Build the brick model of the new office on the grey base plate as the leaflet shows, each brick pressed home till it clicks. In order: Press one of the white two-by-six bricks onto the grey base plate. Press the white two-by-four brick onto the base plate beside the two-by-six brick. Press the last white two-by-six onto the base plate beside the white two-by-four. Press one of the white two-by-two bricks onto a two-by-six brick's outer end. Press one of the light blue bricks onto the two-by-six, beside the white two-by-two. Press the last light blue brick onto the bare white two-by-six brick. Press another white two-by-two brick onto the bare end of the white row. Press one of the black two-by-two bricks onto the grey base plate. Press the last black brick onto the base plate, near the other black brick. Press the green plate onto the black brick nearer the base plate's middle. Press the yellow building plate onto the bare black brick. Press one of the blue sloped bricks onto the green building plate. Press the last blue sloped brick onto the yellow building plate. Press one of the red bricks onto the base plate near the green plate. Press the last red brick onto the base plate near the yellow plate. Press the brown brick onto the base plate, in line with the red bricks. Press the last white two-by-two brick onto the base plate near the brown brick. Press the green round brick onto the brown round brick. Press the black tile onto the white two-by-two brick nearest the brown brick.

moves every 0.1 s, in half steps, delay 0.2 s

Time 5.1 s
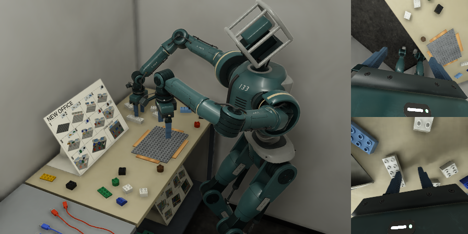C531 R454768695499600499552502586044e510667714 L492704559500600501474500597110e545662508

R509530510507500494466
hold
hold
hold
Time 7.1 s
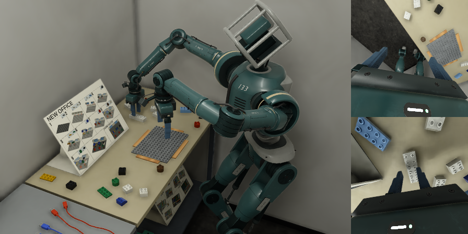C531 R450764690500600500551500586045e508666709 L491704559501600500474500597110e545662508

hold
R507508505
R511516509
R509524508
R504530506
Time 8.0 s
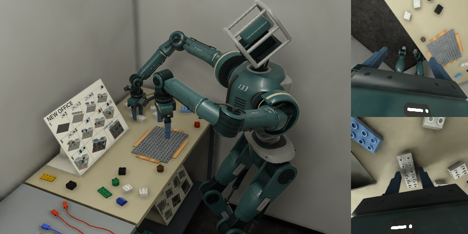C531 R452772691500600500551500586046e507669710 L491704559501600500474500597110e545662508

hold
R500500500500498500460
R500500500500500500460
R500500500500500500460
R500500500500500500462
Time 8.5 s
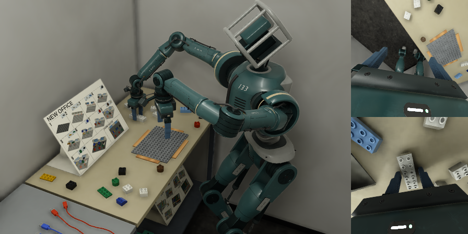C531 R452772691500600500551500586038e507669710 L491704559501600500474500597110e545662508

hold
hold
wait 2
R507478494500504500500
R514458487500510500500
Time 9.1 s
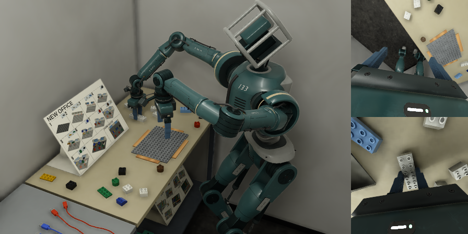C531 R452772691500600500551500586031e507669710 L491704559501600500474500597110e545662508

R528456475500520500500
R541464465500530500500
R548472460500536500500
R551478459500538500500
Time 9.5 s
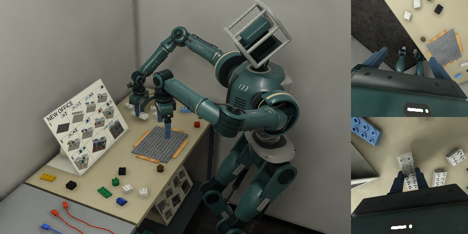C531 R458763686499600500563500578031e510660710 L491704559501600500474500597110e545662508

R551484457498538499500e511466490
R552488455498538499500e513480501
R551492457500538500500e511492509
R551492457500538500500e509494508
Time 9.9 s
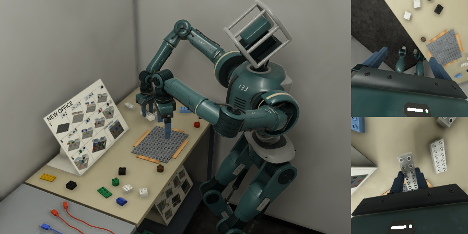C531 R469759677500600500582500557031e513653709 L491704559501600500474500597110e545662508

R552494455498538499500e504490500
R555496454498540499500e503494499
R552496455498540499500e501502503
R553498458498540499500e499502497
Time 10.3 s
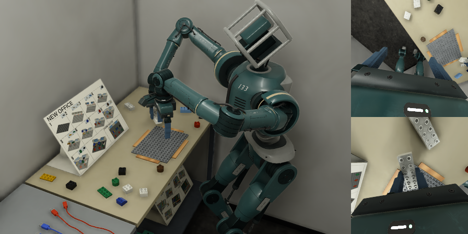C531 R481758667500600500595500531031e514651709 L491704559501600500474500597110e545662508

R553502458500538500500e493504495
R552502455500538500500e490504489
R554504456499540497500e486510487
R552506455498538499500e483512484
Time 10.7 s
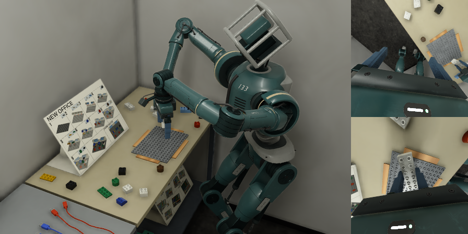C531 R493758658500600500600500502031e513651708 L491704559501600500474500597110e545662508

R551508457500538500500e479518484
R553510458500540500500e475518476
R550516460498536499500
R544520463498532499500e473522467
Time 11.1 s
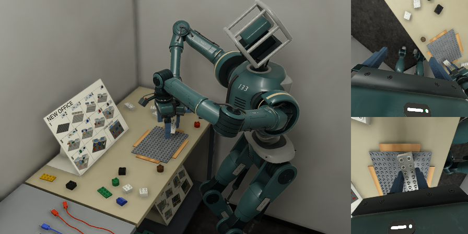C531 R504760648500600501596500473031e509655703 L491704559501600500474500597110e545662508

R532526472498522499500e476538481
R517530486500512500500e480536487
R506520496
hold
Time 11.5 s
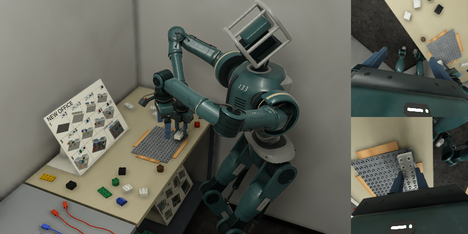C531 R511765642500600500590500457031e503661698 L491704559501600500474500597110e545662508

hold
R501504503
R502508505500498500500
R504510506
R504512506
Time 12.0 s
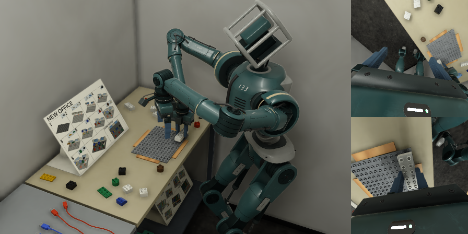C531 R512767643500600500590500457031e502662698 L491704559501600500474500597110e545662508

R503510503
R500508500
R500506500
R500506500
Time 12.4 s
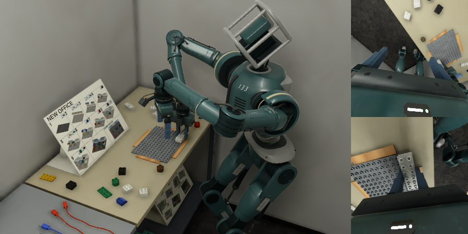C531 R512769643500600500590500457031e502664698 L491704559501600500474500597110e545662508

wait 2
R500506500
R500508500
R500512500498500499500
R500514500
R500516500
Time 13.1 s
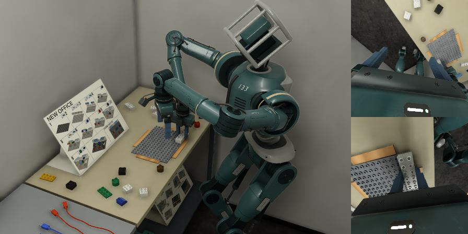C531 R512770643500600501590501457031e502664697 L492704559501600500474500597110e545662508

R500518500
hold
hold
hold
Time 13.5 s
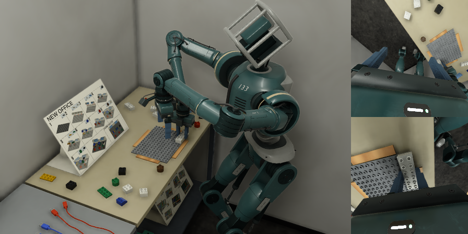C531 R512770643500600500590500457031e502664697 L492704559500600500474500597110e545662508

R500510500
R500506500
R497504501
hold
R498504499
R499504497
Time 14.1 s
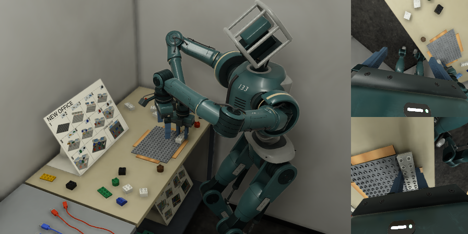C531 R512770643500600500591500457031e502664698 L492704559501600500474500597110e545662508

R501504498
R503504499
hold
R504504502
R501504503
R498504504
R499504502
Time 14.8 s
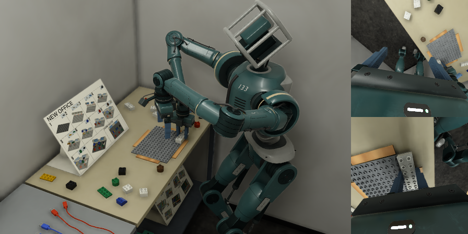C531 R512770643500600500590500457031e502664698 L491704559501600500474500597110e545662508

R500504500
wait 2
R500506500
R500508500
R500512500
R500514500
R500518500
R500520500
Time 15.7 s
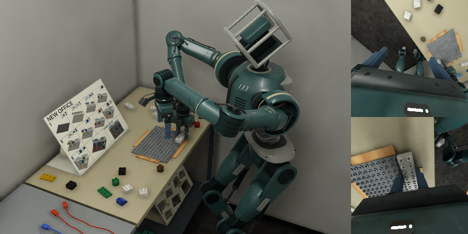C531 R512770644500600500590500457031e502664698 L492704559500600500474500597110e545662508

hold
hold
R500510500
R500504500501500498510
hold
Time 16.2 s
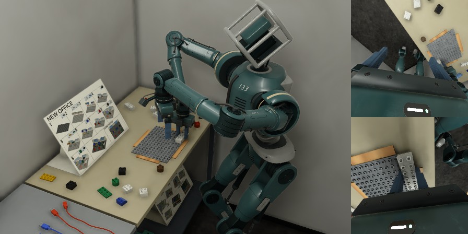C531 R512770644500600500590500457031e502665697 L492704559501600500474500597110e545662508

hold
hold
R500494500
R500476500
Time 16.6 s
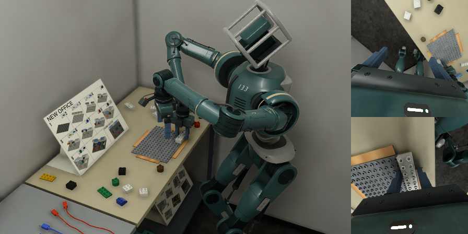C531 R512771644500600500590500457041e501665697 L491704559501600500474500597110e545662508

R500458500
R502470501
R500490500
R500500500
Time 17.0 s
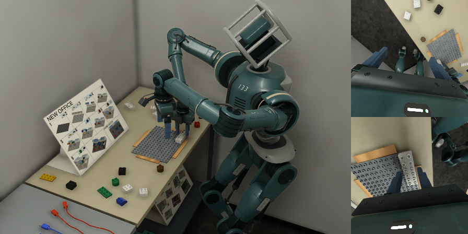C531 R513765644500600500591500458041e504660699 L491704559501600500474500597110e545662508

R500500500500500500472
hold
hold
R500502500
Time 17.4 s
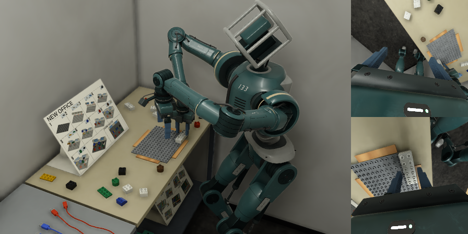C531 R513765644500600500591500457031e504660699 L491704559501600500474500597110e545662508

hold
hold
hold
R500506500
R500514500
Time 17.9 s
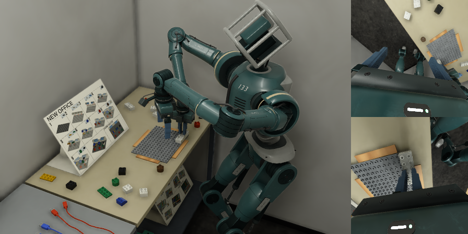C531 R513765644500600500590500457013e504660699 L491704559501600500474500597110e545662508

R500518500
R500520500
R500526500
R500532500
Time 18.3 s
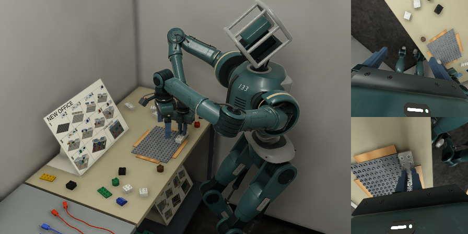C531 R513766644500600500591500457013e503661698 L492704559500600500474500597110e545662508

R500530500
R499534502
hold
hold
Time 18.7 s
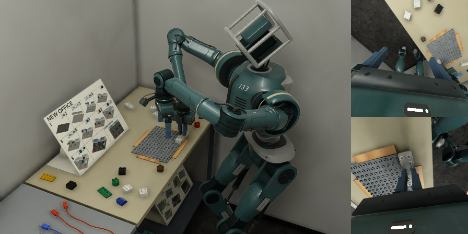C531 R513767644500600501591501458013e503662698 L492704559500600500474500597110e545662508

R500518500
R499498502498498499500
R497468501498494499500
R492434503500490500500
R478412515500480500500
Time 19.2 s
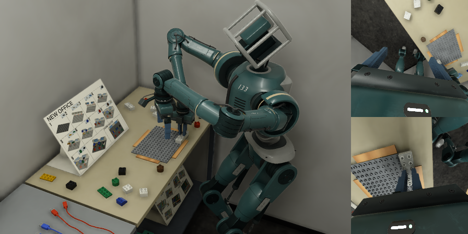C531 R512764644500600500591500459013e504660700 L491704559501600500474500597110e545662508

R461408529500472500533
R446420544500468500500
R436436553500464500500
R432456558500464500500e541522557
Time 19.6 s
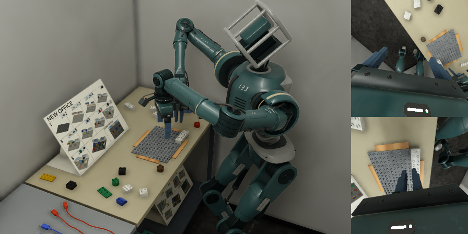C531 R505745650500600500597500478023e517651713 L491704559501600500474500597110e545662508

R432472556502466501500e526526542
R445486546502472501500e515520526
R462494532502482501500e506514511
R480500515502490501500
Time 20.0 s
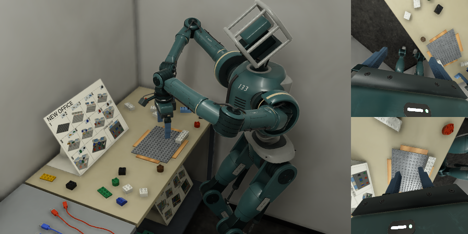C531 R491738661500600499600500502046e524656723 L491704559501600500474500597110e545662508

R493500506
hold
hold
hold
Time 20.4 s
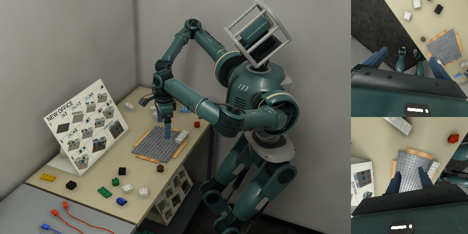C531 R488737663500600500600500507046e525657724 L491704559501600500474500597110e545662508

hold
B502503501
B507509505
B514517510
B519524514
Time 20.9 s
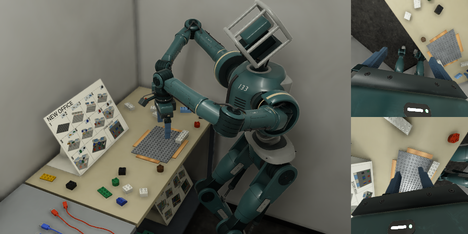C531 R488737661500600500600500507046e523657722 L491704557501600500474500597110e545662506

B520526515
B518522513
B512515509
B505506504
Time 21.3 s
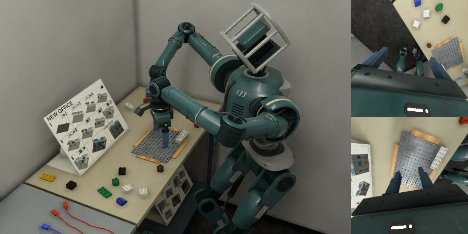C531 R480737643500600500599500511046e514657706 L488704540501600501470500595110e544662492

hold
hold
hold
hold
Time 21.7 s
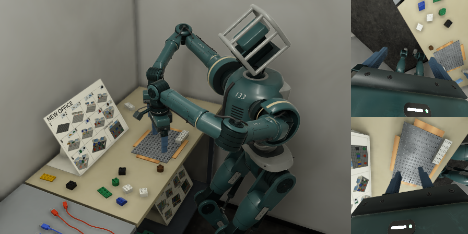C531 R479737641500600500599500512046e512657704 L488704538501600500469500595110e544662490

hold
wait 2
R499500502
R495498507
R490496513501502503500
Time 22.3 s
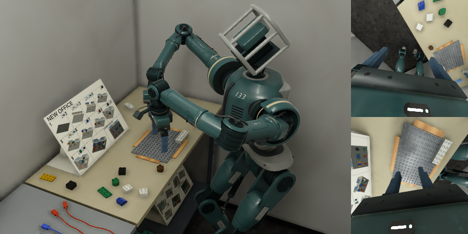C531 R479737641500600500599500512046e512657704 L488704538501600500469500595110e544662490

R485494520e510494507
R479492528502502505500e516492509
R476490535502504505500e519496512
R475488542502504505500e521498516
